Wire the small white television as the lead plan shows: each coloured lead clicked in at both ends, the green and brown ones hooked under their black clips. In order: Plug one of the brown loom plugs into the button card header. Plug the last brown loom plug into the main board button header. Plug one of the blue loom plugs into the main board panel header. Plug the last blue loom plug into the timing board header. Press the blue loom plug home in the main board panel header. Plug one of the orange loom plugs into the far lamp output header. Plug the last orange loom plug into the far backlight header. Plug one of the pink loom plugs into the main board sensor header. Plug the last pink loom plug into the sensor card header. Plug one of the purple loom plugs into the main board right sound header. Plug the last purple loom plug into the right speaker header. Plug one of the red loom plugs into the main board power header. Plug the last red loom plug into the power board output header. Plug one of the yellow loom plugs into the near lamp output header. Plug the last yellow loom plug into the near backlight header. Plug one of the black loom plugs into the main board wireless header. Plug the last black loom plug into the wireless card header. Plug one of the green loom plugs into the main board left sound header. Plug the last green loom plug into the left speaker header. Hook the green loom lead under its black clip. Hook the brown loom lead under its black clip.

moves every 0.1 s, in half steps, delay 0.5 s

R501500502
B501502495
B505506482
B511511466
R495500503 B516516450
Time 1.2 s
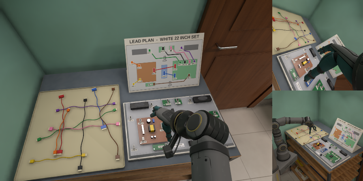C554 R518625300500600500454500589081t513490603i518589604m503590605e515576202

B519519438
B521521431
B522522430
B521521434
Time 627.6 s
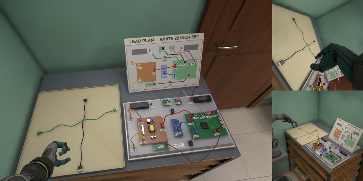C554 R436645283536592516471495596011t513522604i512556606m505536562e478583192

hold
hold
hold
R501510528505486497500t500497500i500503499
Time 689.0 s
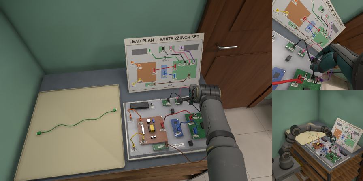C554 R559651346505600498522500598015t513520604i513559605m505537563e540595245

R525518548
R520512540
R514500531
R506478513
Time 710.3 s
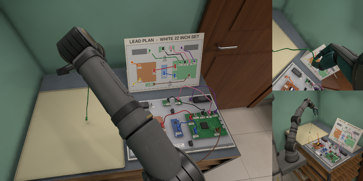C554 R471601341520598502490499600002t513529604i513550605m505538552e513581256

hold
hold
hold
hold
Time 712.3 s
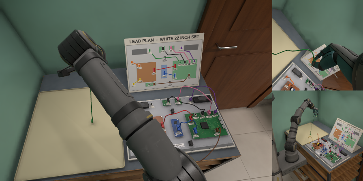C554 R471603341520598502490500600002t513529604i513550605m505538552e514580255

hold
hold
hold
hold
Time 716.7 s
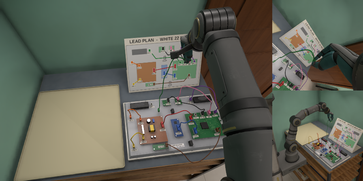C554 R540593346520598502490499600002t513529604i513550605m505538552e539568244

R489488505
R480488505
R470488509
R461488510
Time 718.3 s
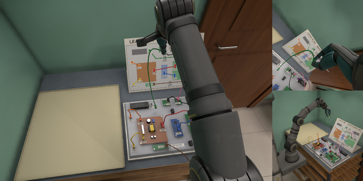C554 R519587351520598502490500600002t513529604i513550605m505538552e532573254

R487502506
R495500503
hold
hold
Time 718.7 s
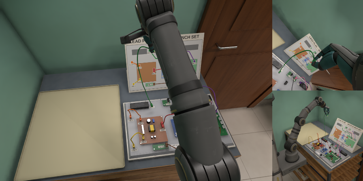C554 R510587353520598502490500600002t513529604i513550605m505538552e527578261

hold
hold
hold
hold
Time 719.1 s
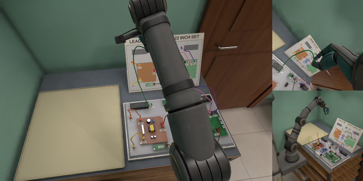C554 R507588354520598502490499600002t513529604i513550605m505538552e526580263

hold
hold
hold
hold
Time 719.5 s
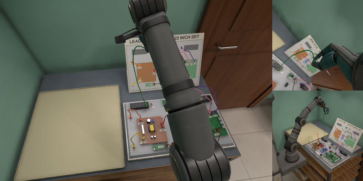C554 R507588354520598502490499600002t513529604i513550605m505538552e526580263

hold
hold
hold
hold
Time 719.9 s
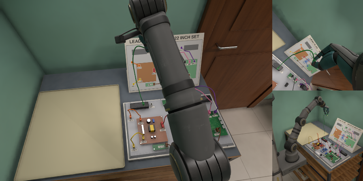C554 R507588354520598502490499600002t513529604i513550605m505538552e526580263

hold
hold
hold
hold
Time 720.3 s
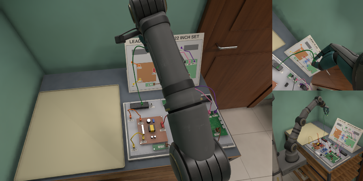C554 R507588354520598502490499600002t513529604i513550605m505538552e526580263

hold
hold
hold
hold
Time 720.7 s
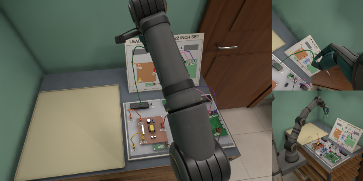C554 R507588354520598502490499600002t513529604i513550605m505538552e526580263

hold
hold
hold
hold
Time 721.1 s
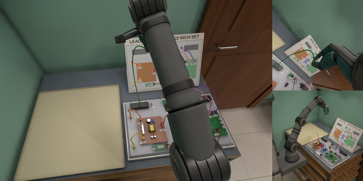C554 R507588354520598502490499600002t513529604i513550605m505538552e526580263

hold
hold
hold
hold
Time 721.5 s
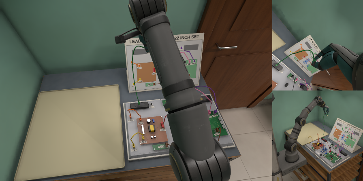C554 R507588354520598502490499600002t513529604i513550605m505538552e526580263

hold
hold
hold
hold
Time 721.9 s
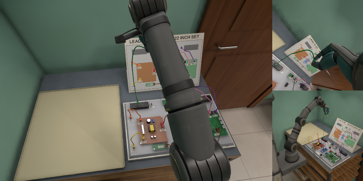C554 R507588354520598502490499600002t513529604i513550605m505538552e526580263

hold
hold
hold
hold
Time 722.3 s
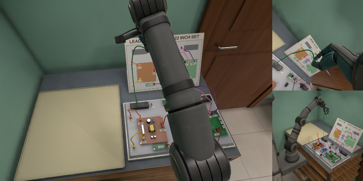C554 R507588354520598502490499600002t513529604i513550605m505538552e526580263

hold
hold
hold
hold
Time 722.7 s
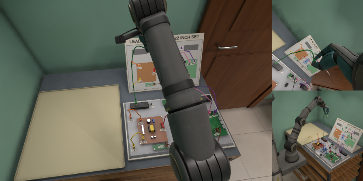C554 R507588354520598502490499600002t513529604i513550605m505538552e526580263

hold
hold
hold
hold
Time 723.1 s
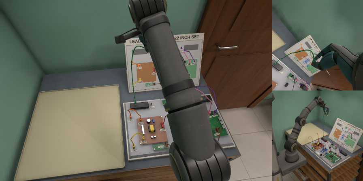C554 R507588354520598502490499600002t513529604i513550605m505538552e526580263

hold
hold
hold
hold
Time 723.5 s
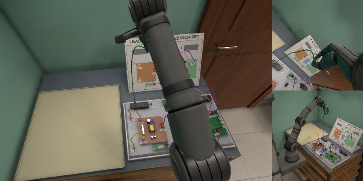C554 R507588354520598502490499600002t513529604i513550605m505538552e526580263

hold
hold
hold
hold
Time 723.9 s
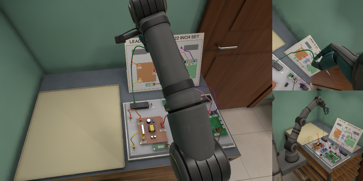C554 R507588354520598502490499600002t513529604i513550605m505538552e526580263

hold
hold
hold
R500504500
R499508498
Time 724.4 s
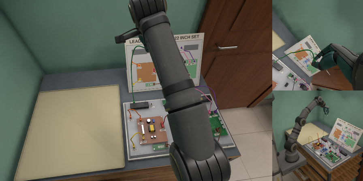C554 R507588354520598502490499600002t513529604i513550605m505538552e526580263

R499512498
R499512498
R499512498
R499512498
R501510497
R502508499
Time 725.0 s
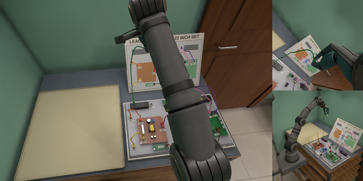C554 R507588354520598502490500600002t513529604i513550605m505538552e526579263

hold
hold
hold
hold
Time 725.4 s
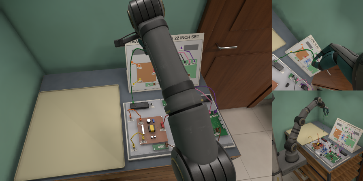C554 R506591354520598502490499600002t513529604i513550605m505538552e526578260

hold
hold
R532516499501504506500
R565532495500510512500
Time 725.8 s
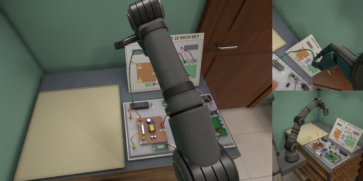C554 R506591354520598502490499600002t513529604i513550605m505538552e526577259

R591544491502514518500
R599548489501516521500
R598552487501514521500
R597554485501512521500
R596556484501510521500
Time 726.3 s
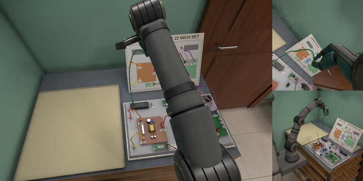C554 R508593354519598503491499600002t513529604i513550605m505538552e527577259

R594556482503508520500
R592558481503508520500
R590560478501508521500
R588564474502506522500
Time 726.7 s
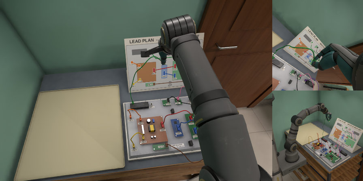C554 R523601352508600502500498600002t513529604i513550605m505538552e534571250

R583566470502506522500
R578570466502504522500
R577570465502504522500
R573574462502504522500
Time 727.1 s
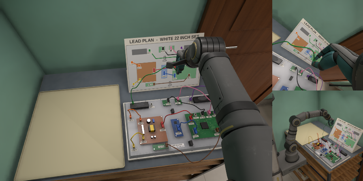C554 R538611348496600504505497600002t513529604i513550605m505538552e539568243

R566576459502504522500
R562578455502502522500
R558580453502502522500
R554582455501500525500
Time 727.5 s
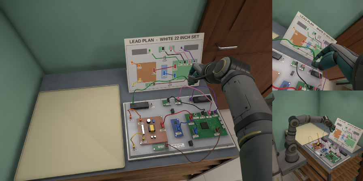C554 R551622343484599505508496600002t513529604i513550605m505538552e542567239

R550584460501500525500
R540586473501498528500
R530588484499496529500
R523590491497496530500
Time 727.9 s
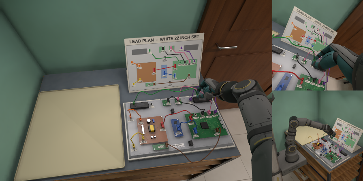C554 R562634336471596507511496599002t513529604i513550605m505538552e545567238

R519590493496494531500
R515584498497496525500
R512576500498496520500
R506564506498498513500
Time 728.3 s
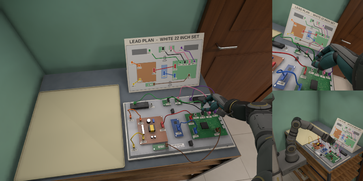C554 R569648330457590508511497599002t513529604i513550605m505538552e548569244

R502554511
R499536522499496503500
R498522532500492500500
R502510538500488500500
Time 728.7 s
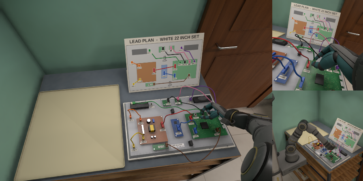C554 R572662329443582504508500600002t513530604i513550605m505538552e556575256

R504504540500484500500
R506504536502480499500
R507504531502478499500
R508504521502482499500
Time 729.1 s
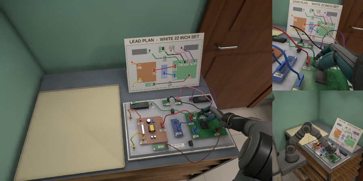C554 R572671331439580503506501600002t513530604i513550605m505538552e560581263

hold
hold
hold
hold
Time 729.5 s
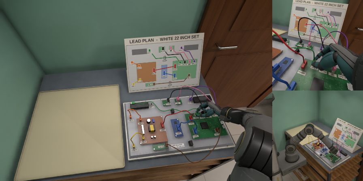C554 R573672337440580497497501600002t513530604i513550605m506538552e562586268

hold
hold
R498500501
hold
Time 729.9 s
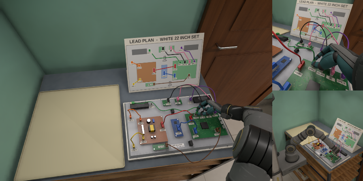C554 R574672338440580494490500600002t513530604i513550605m506538552e564589270

hold
hold
hold
hold
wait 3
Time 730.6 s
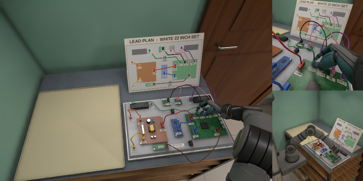C554 R573672338440580494490500600002t513529604i513550605m506538552e564589270

R500500500506500506500
R500502500512500509500
R502502499512500509500
hold
R500500500
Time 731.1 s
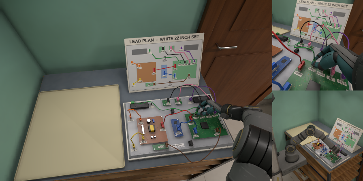C554 R573672338440580494491500600002t513530604i513550605m506538552e564589270

hold
hold
hold
hold
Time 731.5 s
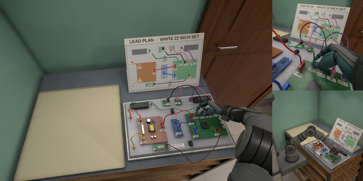C554 R573673339437578498491494599002t513530604i513550605m506538552e565590270

hold
R499502498
hold
hold
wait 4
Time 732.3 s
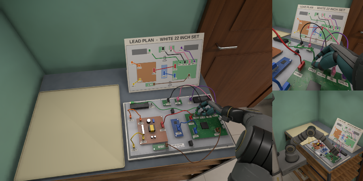C554 R573673338437577499491494599002t513530604i513550605m506538552e566590270

R501500502
R501502502501498502500
R501504502
R501506502
R500506500
R500506500502500499500
R500506500
R500506500503498501500
R500506500503498501500
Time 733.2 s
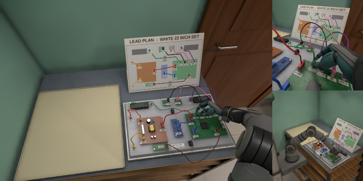C554 R573673338436577499490493599002t513530604i513550605m505538552e566591270

hold
hold
hold
Rt500514495i502486495m500500501
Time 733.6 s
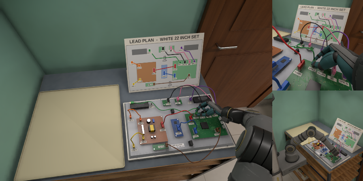C554 R573674338437577499490493599002t514530604i513550605m505538552e567591271

R497506499500500500500t501521491i504479491
R499508498503498501500t501523490i504478490
R499510498504498500500
hold
hold
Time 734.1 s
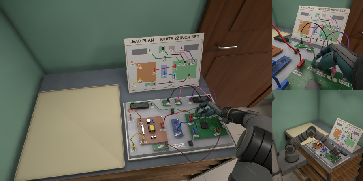C554 R574674338436577500489491599002t514530604i513550605m505538552e567592271

R497508499500498500500
hold
hold
hold
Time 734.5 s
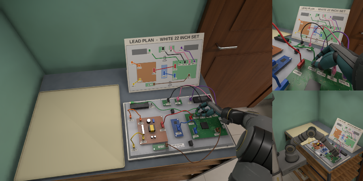C554 R574674338436577501488490599001t514530604i513550605m506538553e567592271

hold
hold
hold
hold
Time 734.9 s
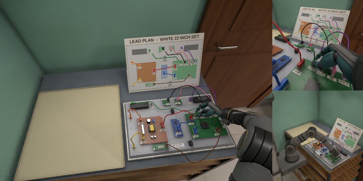C554 R574675338436577501488488599001t514531604i514550605m505538553e568592271

hold
R497510499500498500500e495506508
R497512499503498501500
hold
R497512499
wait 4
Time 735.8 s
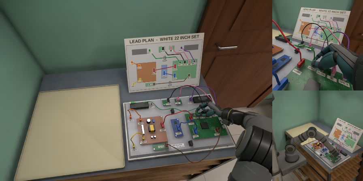C554 R574675338436577502487487598001t515531604i514550605m505538553e567593271

hold
Rt502528485i505472484
R496508500t503530484i506470483
R496512500500498500500
R497514499503498501500
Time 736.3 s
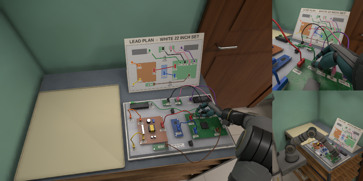C554 R574675338436577502487487598001t515531604i514550605m505538553e568593271

R497518499506496501500
R496520498507496500500
R496520498504496500500
hold
hold
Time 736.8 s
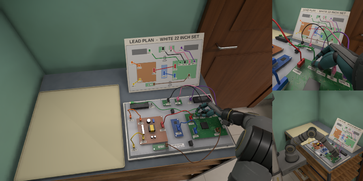C554 R574675338436577502487486598000t515531603i514550605m505538553e568593271

hold
hold
hold
hold
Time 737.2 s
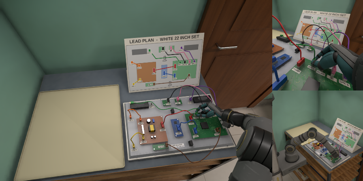C554 R574676338436577504485482597000t517532603i513550605m505538553e569594272

R494514499
R494512499496502500500
R494514499497500499500
R494518499500498500500
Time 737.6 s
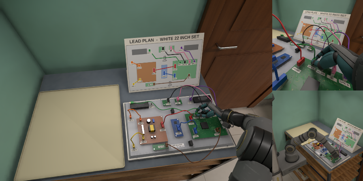C554 R574676338436577504484482597000t518532603i513550605m505538553e569594272

R494520499503496501500
R496522498503498501500
R496520498503498501500
hold
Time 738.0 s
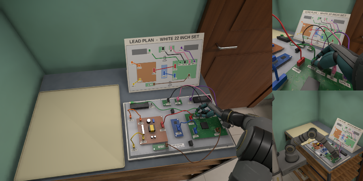C554 R574676338436577504484482597000t518532603i513550605m505538553e569594272

hold
hold
hold
hold
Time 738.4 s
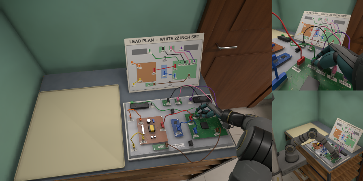C554 R574676338435576504483480596000t519534602i513551605m505538553e569595272

hold
R496506498
R499498498500500500500i507467482
R499496498
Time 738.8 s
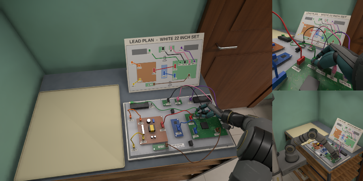C554 R574677338435576505482479596000t520534602i513551605m505538553e570595272

hold
hold
hold
Rt499525487i507468482
Rt496514494i504479490m500500502
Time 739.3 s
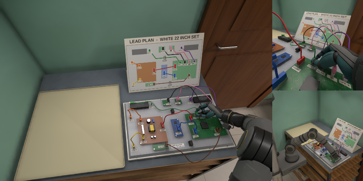C554 R574676338435576505482479596000t520534602i513552605m505538553e570595272

Rt494498500i501495497m500499506
Rt494490502i500504500
Rt494490501
Rt495491501i499505501m500500503
